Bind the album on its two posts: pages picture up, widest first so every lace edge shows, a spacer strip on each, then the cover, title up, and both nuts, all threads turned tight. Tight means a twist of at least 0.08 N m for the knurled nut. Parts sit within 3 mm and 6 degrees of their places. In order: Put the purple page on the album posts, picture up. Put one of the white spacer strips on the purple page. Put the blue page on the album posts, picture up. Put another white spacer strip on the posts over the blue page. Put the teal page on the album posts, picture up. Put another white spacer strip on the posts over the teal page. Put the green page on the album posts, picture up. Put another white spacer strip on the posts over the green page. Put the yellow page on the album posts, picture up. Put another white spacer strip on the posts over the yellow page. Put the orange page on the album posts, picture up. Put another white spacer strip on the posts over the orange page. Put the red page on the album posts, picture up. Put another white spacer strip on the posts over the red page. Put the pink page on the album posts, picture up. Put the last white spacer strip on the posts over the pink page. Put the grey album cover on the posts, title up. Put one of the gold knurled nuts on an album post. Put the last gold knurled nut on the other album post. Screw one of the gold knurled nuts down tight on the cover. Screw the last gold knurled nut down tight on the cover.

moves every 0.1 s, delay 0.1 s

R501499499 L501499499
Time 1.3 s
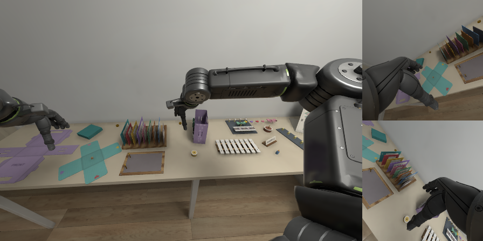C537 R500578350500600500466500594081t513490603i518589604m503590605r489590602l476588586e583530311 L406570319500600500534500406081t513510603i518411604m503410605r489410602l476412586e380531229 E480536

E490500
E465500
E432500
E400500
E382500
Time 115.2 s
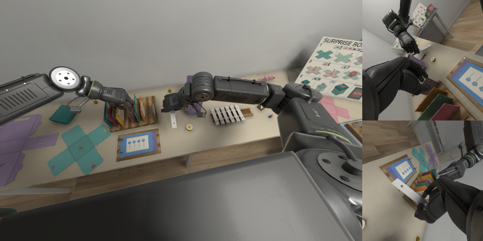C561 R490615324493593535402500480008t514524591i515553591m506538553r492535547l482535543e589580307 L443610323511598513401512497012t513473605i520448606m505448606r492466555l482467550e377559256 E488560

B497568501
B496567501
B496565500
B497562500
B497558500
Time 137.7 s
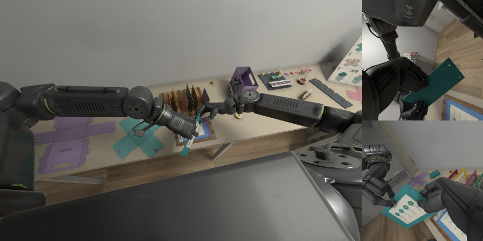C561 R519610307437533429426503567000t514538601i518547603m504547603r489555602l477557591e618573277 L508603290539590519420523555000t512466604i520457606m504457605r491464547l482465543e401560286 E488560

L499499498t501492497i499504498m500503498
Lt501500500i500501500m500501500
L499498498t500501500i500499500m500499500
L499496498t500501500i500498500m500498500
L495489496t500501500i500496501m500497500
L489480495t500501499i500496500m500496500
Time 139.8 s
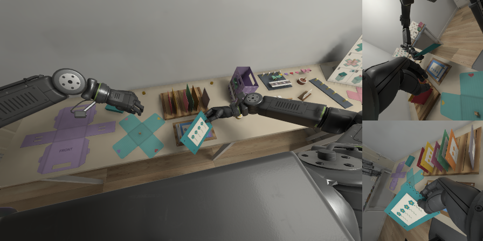C561 R529622314425516435452554569000t514538601i518548604m504546602r489555602l477557591e619572277 L454605315517597515402516507011t512473604i520448605m505449605r492466555l482467550e377558256 E488560

R513516507482514489500 L472511515497492503500
R513515507483515489500 L483506509
R513515506484515490500
R512515506484516490500 L497500500500499501500
R512515506484516490500
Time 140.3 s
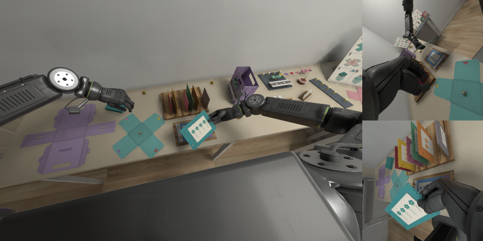C561 R534629318416513448475577559000t514538601i518548604m504546602r489555602l477557591e620570276 L443609321512598513401513496011t512473604i520448605m505449605r492466555l482467550e377558255 E488560

R512514506484516490500
R511514506484516491500 L500500499
R511513506484517491500
R511513506484517492500
R511513505484517492500
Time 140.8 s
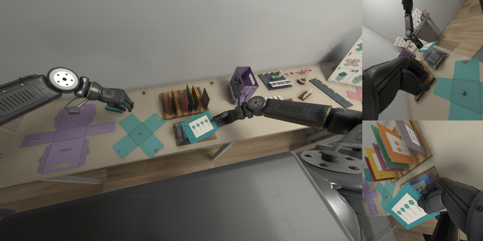C561 R538635321407514465498590543000t514538601i518548604m504546602r489555602l477557591e620569276 L443609322512599513401512496011t512473604i520448605m505449605r492466555l482467550e377558255 E488560

R511513505485517492500
R509514504486516493500
R507515504488513494500
R504519502492509496500e496504507
R502521500
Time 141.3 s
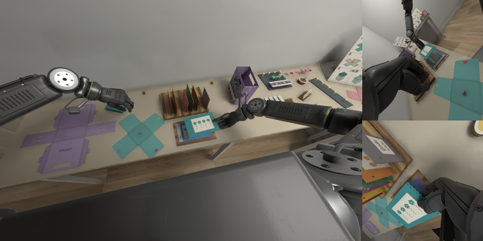C561 R542641325403519484515597521000t514538601i518548604m504546602r489555602l477557591e620569276 L443609322512599513401512496011t512473604i520448605m505449605r492466555l482467550e377558255 E488560

R501515500
R501508499
hold
hold
hold
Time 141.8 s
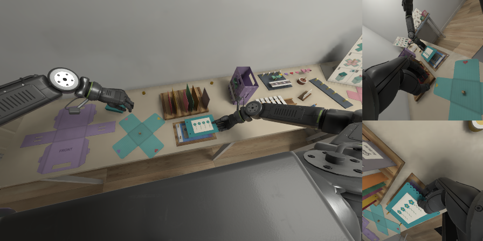C561 R543647325403520487518597517000t514538601i518548604m504546602r489555602l477557591e619571278 L443610321512599513401512496011t512473604i520448605m505449605r492466555l482467550e377558255 E488560

hold
hold
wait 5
R501500500
hold
hold
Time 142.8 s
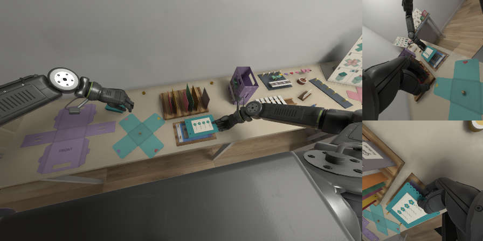C561 R543647325403520487518597517000t514538601i518548604m504546602r489555602l477557591e619571278 L443610322512599513401512496011t512473604i520448605m505449605r492466555l482467550e377558255 E488560

hold
R492497497500500499500
R485496495501501498500
R480495493501501498500
R479495494501501498500
R480496494
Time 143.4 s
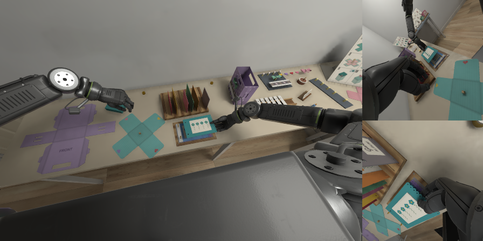C561 R540646324403522488520597517000t514538601i518548604m504546602r489555602l477557591e618571278 L443610322512599513401512496011t512473604i520448605m505449605r492466555l482467550e377558255 E488560

R482498495
R484500495500500499500
R486500496
R490501497
R494502498
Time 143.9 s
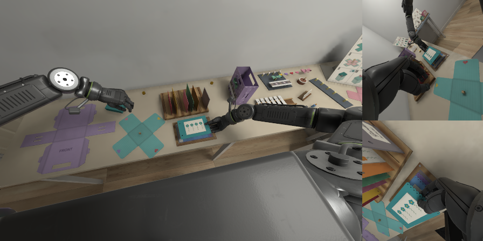C561 R532646322404523488521596517000t514538601i518548604m504546602r489555602l477557591e617572281 L443610322512599513401512496011t512473604i520448605m505449605r492466555l482467550e377558255 E488560

R497503499
R499504499
R500503499
R501502499
R501501498
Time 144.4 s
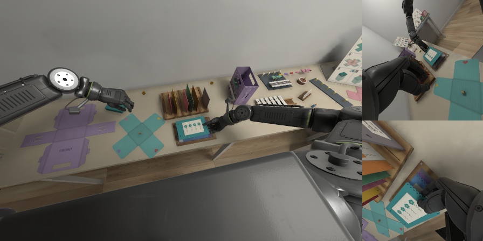C561 R531647322404524488521596517000t514538601i518548604m504546602r489555602l477557591e616573281 L443610321512599513401512496011t512473604i520448605m505449605r492466555l482467550e377558255 E488560

R500501497
R499501498
R498501499
R499501501
R500501501
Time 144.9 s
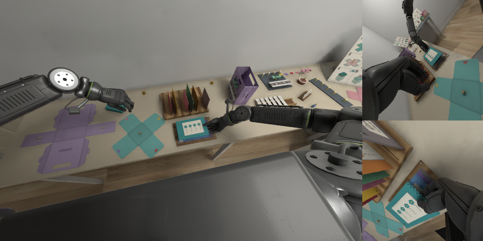C561 R531648322404524488521596517000t514538601i518548604m504546602r489555602l477557591e616574282 L443610322512599513401512496011t512473604i520448605m505449605r492466555l482467550e377558255 E488560

R501501500
R502501499
R501501498
hold
hold
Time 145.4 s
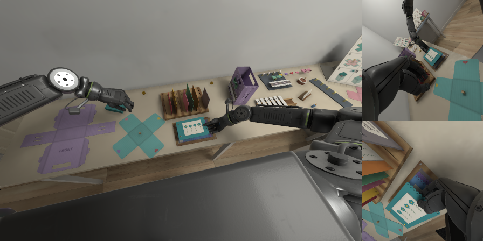C561 R531649322404524488521596517000t514538601i518548604m504546602r489555602l477557591e616574282 L443610321512599513401512496011t512473604i520448605m505449605r492466555l482467550e377558255 E488560

R500500499
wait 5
R499500499501500497500
R499500499501500494500
R499500499502500493500
R499499499502500494500
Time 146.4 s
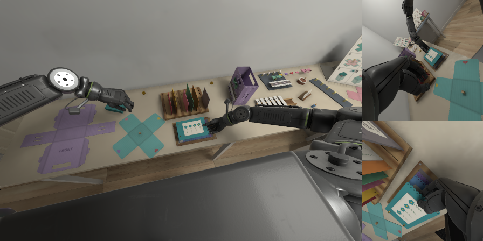C561 R531649322404526488524595518000t514538601i518548604m504546602r489555602l477557591e616574282 L443610321512599513401512496011t512473604i520448605m505449605r492466555l482467550e377558255 E488560

R499499500501500496500
hold
hold
hold
hold
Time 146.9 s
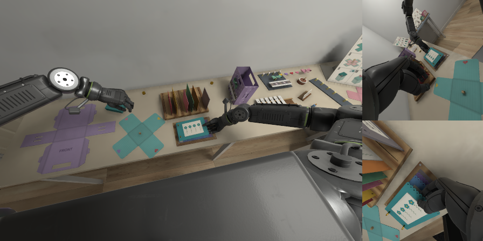C561 R531649322406532489529594519000t514538601i518548604m504546602r489555602l477557591e615573283 L443610321512599513401512496011t512473604i520448605m505449605r492466555l482467550e377558255 E488560

R500499498501500494500t500507497i500496499m500497499
R499498498502500488500t500501500i500499500m500499500
R500497498502500483500t500499500i500501500m500501500r500501500l500501500
R501497499502500481500t500499500i500502500m500502500r500502500l500502500
R503496500503500480500t500499500i500503500m500503500r500503500l500503500
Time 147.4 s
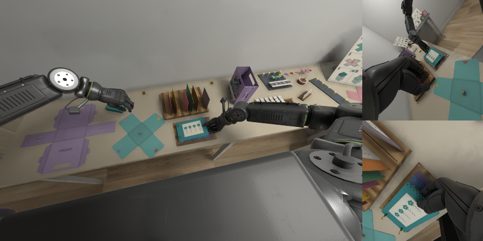C561 R531649322411544489541589520000t514536602i519549604m503547603r489555602l477557591e615573284 L443610321512599513401512496011t512473604i520448605m505449605r492466555l482467550e377558255 E488560

R507494501503500480500t500498500i500503500m500503500r500504500l500504500
R511491502503501481500t499487501i500510500m500510501r500508500l500508500
R513488501503501482500t499479502i500516501m500514502r500512500l500513500
R512481501502500487500t499475502i499520501m500519502r500514500l501514500
R510475501501499493500t499478502i499517501m500516502r500513500l501512499
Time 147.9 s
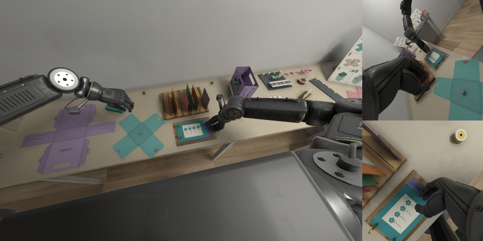C561 R535647323426567492564574523026t514522603i519562605m503560604r489566603l477569592e613572287 L443610321512599513401512496011t512473604i520448605m505449605r492466555l482467550e377558255 E488560

R507474502502494497500i499510500m500513501l501505499
R505479503503488499500t499492500r500503499l500502499
R504485505505482499500l499500500e502490500
R503489506506478499500
R503490507507476498500t500499500
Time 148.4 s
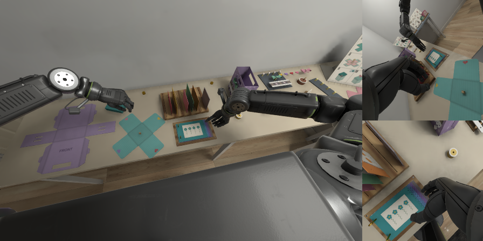C561 R538639324431571485563569535059t512504604i518576605m503575605r489576602l477577591e615568286 L443610322512599513401512496011t512473604i520448605m505449605r492466555l482467550e377558255 E488560

R502490507508476499500
R502491506508476499500
R501491506508476499500
R501491506508476499500
R501491506507476500500
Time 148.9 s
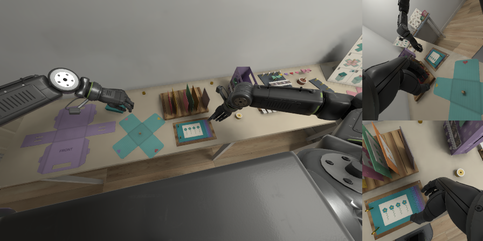C561 R539635327440574470547563562060t512503604i518576605m503576605r489576602l476577591e616566286 L443610321512599513401512496011t512473604i520448605m505449605r492466555l482467550e377558255 E488560

R501491506507476500500
R501491506508477500500
R501491506508477500500
R501491506508477501500
R501491506508476501500
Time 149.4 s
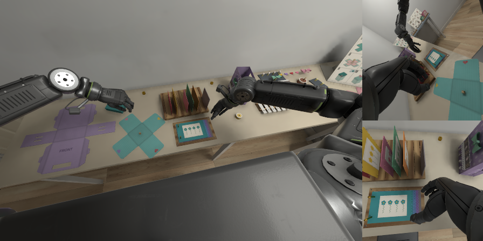C561 R540632329452578460523555580060t512503604i518576605m503576605r489576602l476577591e616565286 L443610321512599513401512496011t512473604i520448605m505449605r492466555l482467550e377558255 E488560

R501491506509476501500
R501491506509476501500
R501491505509477501500
R501491505509477501500
R500491505509477501500
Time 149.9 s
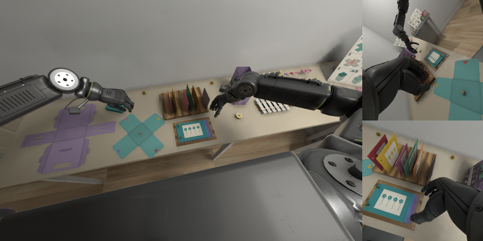C561 R541629332466583456493545589060t512503604i518576605m503576605r489576602l476577591e616564285 L443610321512599513401512496011t512473604i520448605m505449605r492466555l482467550e377558255 E488560

R500491505509477501500
R500490505510477502500
R500490505510477502500
R501491505510477502500
R501492504510477501500e499495503
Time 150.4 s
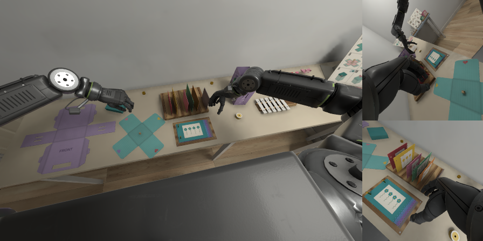C561 R541625334479588458463532587060t512503604i518576605m503576605r489576602l476577591e616563285 L443610321512599513401512496011t512473604i520448605m505449605r492466555l482467550e377558255 E488560

R500491504510477502500
R500491504511477502500
R500491504511478502500 L500499499
R501491504511478501500
R501491504511478501500
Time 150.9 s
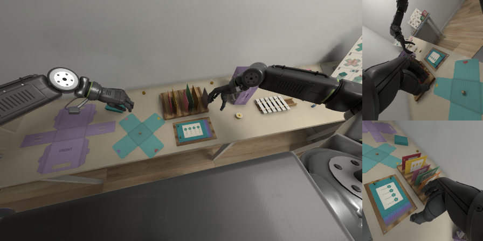C561 R542622337489594466436519574060t512503604i518576605m503576605r489576602l476577591e616561285 L443609321512599513401512496011t512473604i520448605m505449605r492466555l482467550e377558255 E488560

R501492504511478501500
R501492503511478501500
R500492503512478501500
R501492503512477501500
R501492503512478501500
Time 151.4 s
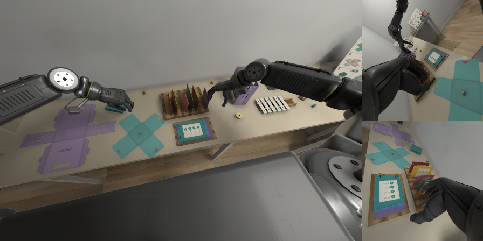C561 R542618339496598480415508552060t512503604i518576605m503576605r489576602l476577591e616561285 L443609321512599513401512496011t512473604i520448605m505449605r492466555l482467550e377558255 E488560

R501492503512478501500
R501492503512478501500
R501492503512478501500
R501491504512478501500
R501491504513478500500
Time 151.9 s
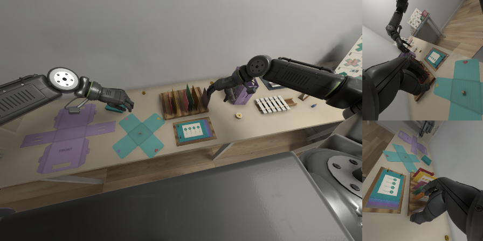C561 R543615341499600496403500524060t512503604i518576605m503576605r489576602l476577591e616561286 L443609321512599513401512496011t512473604i520448605m505449605r492466555l482467550e377558255 E488560

R502492503513478500500
R502492503513479500500
R502493502512480500500
R501494502511482500500
R501495502509485499500
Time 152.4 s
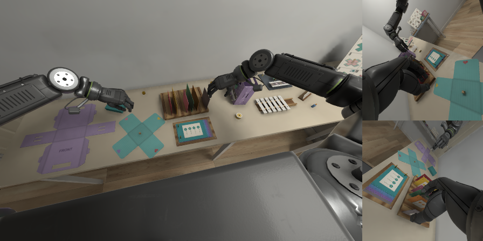C561 R543612344497599513400498493060t512503604i518576605m503576605r489576602l476577591e616562286 L443609321512599513401512496011t512473604i520448605m505449605r492466555l482467550e377558255 E488560

R501496501506489499500
hold
R500498500502497500500
hold
hold
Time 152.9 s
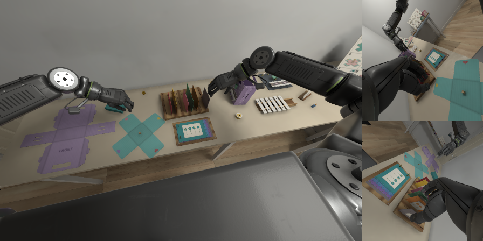C561 R544611345496598520402500481060t512503604i518576605m503576605r489576602l476577591e616562287 L443609321512599513401512496011t512473604i520448605m505449605r492466555l482467550e377558255 E488560

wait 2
Rt500499500i499502500m500496499r500499500
Rt500494500i498507500m500481492r500487498l501494502
Rt500490500i496511500m501468477r501465483l504473500
Rt500488499i496510499m502467466r502462466l506456482
Ri497507499m501480466r503473458l505462463
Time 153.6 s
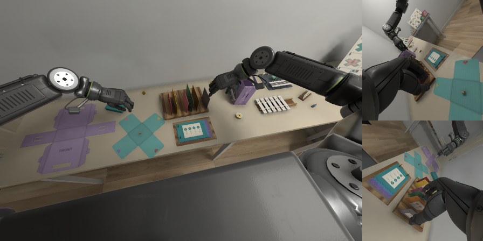C561 R544611345496598520402500481059t512495605i515585605m504550591r489551594l479560593e615562287 L443609321512599513401512496011t512473604i520448605m505449605r492466555l482467550e377558255 E488560

Rm500492479r502490470l502482463
Rm501498491l500498476
Rm500499497r500500496l500502493
Rl501500498
Rm500500499r500500499l501500498 B500499500
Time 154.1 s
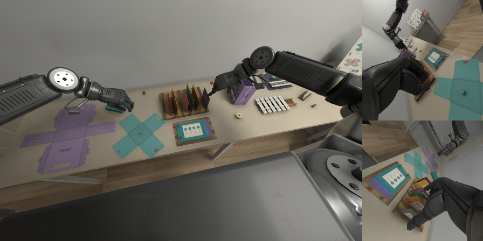C561 R544611345496598520402500481060t512490603i513587604m505536563r492534556l482532553e615562287 L443609321512599513401512496011t512473604i520448605m505449605r492466555l482467550e377558255 E488560

B500494500
B501487500
R502500499 B501478500
Rl500501499 B501471500
B501463500
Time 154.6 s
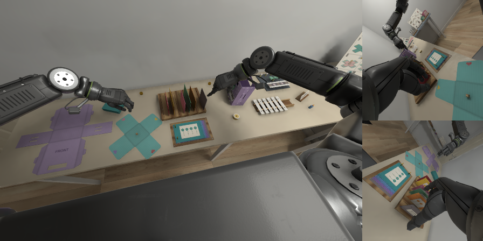C561 R544611345496598520402500481060t512490603i513588604m505536563r492534556l483532551e615562287 L444610322512598513401513496011t512473604i520448605m505449605r492466555l482467550e377558255 E488560

B502457500
B502450500
B502445500
B502441501
B503437501
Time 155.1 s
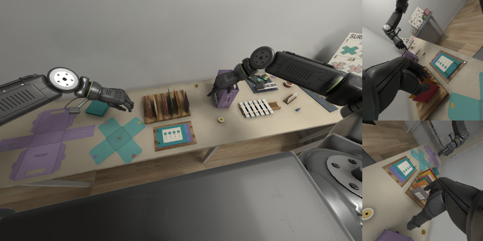C561 R544611345496598520402500481060t512490603i513588604m505536563r492534556l482533550e613562286 L443609322512598513401512496011t512473604i520448605m505449605r492466555l482467550e374558254 E488560

B503434500
B503432500
B503431500
B503431500
B502432500
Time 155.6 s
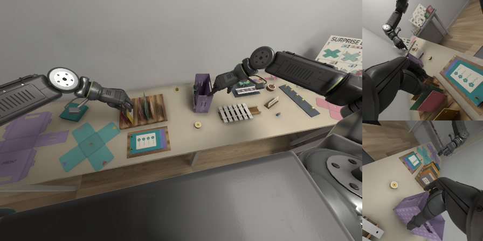C561 R544611345496598520402500481060t512490603i513588604m505536563r492534556l482533550e612562286 L443609321512599513401512496011t512473604i520448605m505449605r492466555l482467550e373558254 E488560

B502434500
B503437500
B503441500
B502445500
B502450500
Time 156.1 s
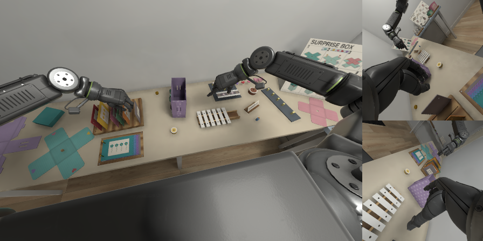C561 R543611345495598520402499481060t512490603i513588604m505536563r492534556l482533550e612562286 L443609321511599513401512496011t512473604i520448605m505449605r492466555l482467550e373558254 E488560

B502457500
B501464500
B501470501
B501478501
B501486500
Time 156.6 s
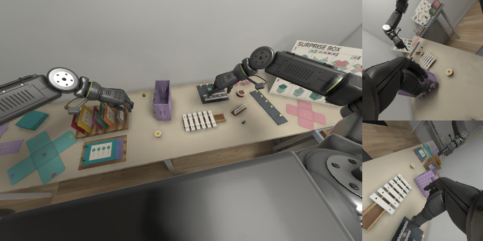C561 R543611345496598520402500481060t512490603i513588604m505536563r492534556l482533550e614562286 L443609321511599513401512496011t512473604i520448605m505449605r492466555l482467550e375558255 E488560

hold
hold
hold
B500500500
R501501499t501507501i500497501
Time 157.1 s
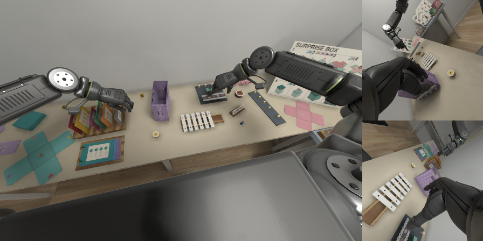C561 R544611345496598520402500481060t512490603i513588604m505536563r492534556l482533550e616562287 L443609321512598513401512496011t512473604i520448605m505449605r492466555l482467550e377558255 E488560

R500510501498500500500t501510499i500492499
R498522502496500499500t500513494i500488493
R495537504494500498500t500513488i500488489
R493548506492500498500t500511488i500490487
R492558507490500498500t500511491i500490492
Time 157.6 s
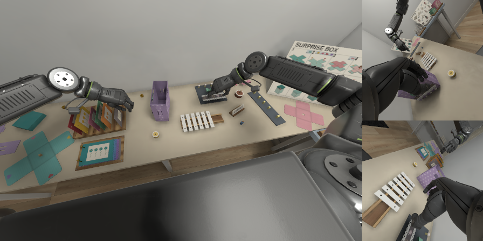C561 R543619346497599516402500481036t513506596i513573597m505536563r492534556l482533550e614564289 L443609322511599513401512496011t512473604i520448605m505449605r492466555l482467550e377558255 E488560

R491562507490500498500t501511496i501490496
R492560506490500497500i501490500
R493555505492500497500t501504500i501495500e473524520
R495544503495500498500t500501500i501495500
R498532501
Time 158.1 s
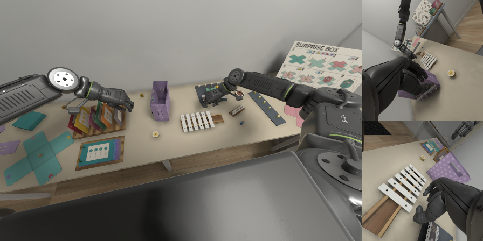C561 R540643348500600501402500480017t514518590i514560592m505536563r492534556l482533550e604575297 L443609321511599513401512496011t512473604i520448605m505449605r492466555l482467550e377558255 E488560

R499519500t500501500i500498500
Rt500503500
Rt500501500i500498500
Rt500504499i501495499m500500498r500500498l500500498
R500499499t500500499i500499500m500501500r500501500l500499500
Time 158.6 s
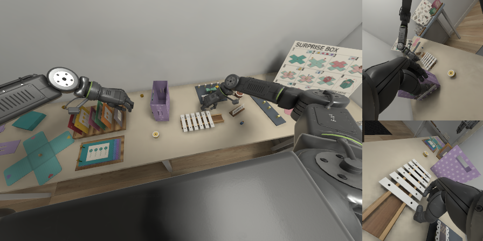C561 R539650349500600500402500480014t514520591i514556591m505536563r492534555l482533550e600578299 L443609321512599513401512496011t512473604i520448605m505449605r492466555l482467550e377558255 E488560

Rt500501500i499502500m500500501r500500501l500500501
Rm500500501r500500501l500500501
hold
hold
R504505491
R508510483499501500500
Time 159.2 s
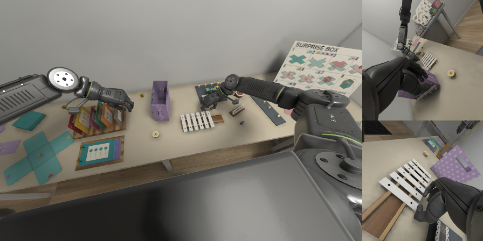C561 R539650348500600500402500480013t514521590i514558592m505537563r492534556l482533550e600578299 L443609321512599513401512496011t512473604i520448605m505449605r492466555l482467550e377558255 E488560

R509514481
R508515485
R505514491
R503513495
R501509498
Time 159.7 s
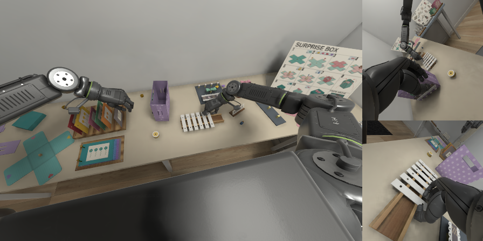C561 R542655343500600499402500481013t514521590i514558592m505537563r492534556l482533550e603580296 L443609321512599513401512496011t512473604i520448605m505449605r492466555l482467550e377558255 E488560

hold
hold
Ri500500501
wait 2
Rt501505500i501496501
R500501499
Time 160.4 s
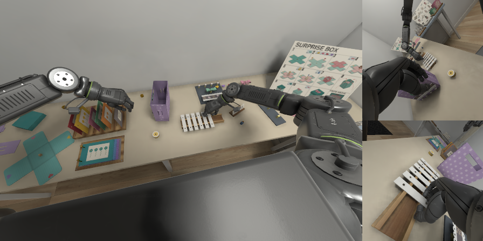C561 R542657343500600499402500481013t514521590i514557591m505536562r492534556l482533550e603581296 L443609321512599513401512496011t512473604i520448605m505449605r492466555l482467550e377558255 E488560

Ri500495500
Ri500495500
Rt500499500i500499500
Rt500502498i500496498m500500498r500500498l500500499
Rt500505497i501495497m500500497l501500498
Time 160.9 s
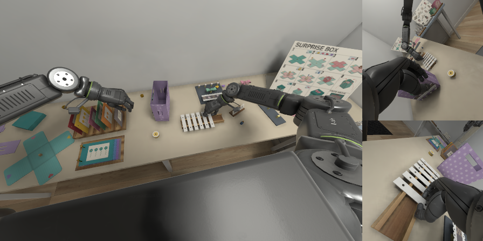C561 R542657343500600499402500481008t514525591i515553591m505536562r492534556l482533550e603581296 L443609322512598513401512496011t512473604i520448605m505449605r492466555l482467550e377558255 E488560

Rt500502499i500497499r500500497
Rt501504499i501495499m500500497l501500498
Rt501505499m500500497r500500498l500500498
Rt501506498i501494498r500500498l500500498
Rt501507497i501493497m500500497r500500498l500500498
